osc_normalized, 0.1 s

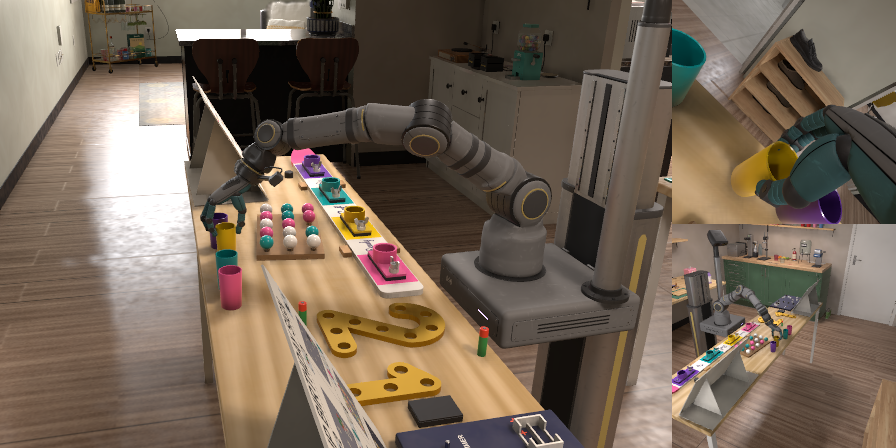R 640 -156 68, 0 0 -100, 100 -2 0, 35, tips 13 15 104, 18 63 105, 3 64 105. Base. Camera 785 1143 589, -26 -89 -36, -96 27 2

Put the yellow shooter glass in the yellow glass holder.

[-0.054, -0.006, 0.090, -0.001, 0.000, 0.034, 0.50, 0.000, 0.000, 0.000, 0.003, -0.009, -0.001, 0.000, 0.000, 0.000, 0.000, 0.000, 0.000]
